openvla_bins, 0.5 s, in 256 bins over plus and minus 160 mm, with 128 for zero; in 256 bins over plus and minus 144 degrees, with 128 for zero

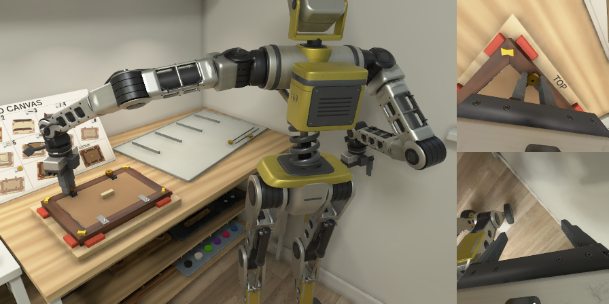R 511 101 1262, 16 86 48, 94 -29 20, 110. L -502 111 991, -3 89 46, 7 -45 89, 23. Base. Camera 637, 4 -89 -46

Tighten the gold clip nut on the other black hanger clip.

128 128 128 128 128 128 255 128 128 128 128 128 128 89 128 128 128
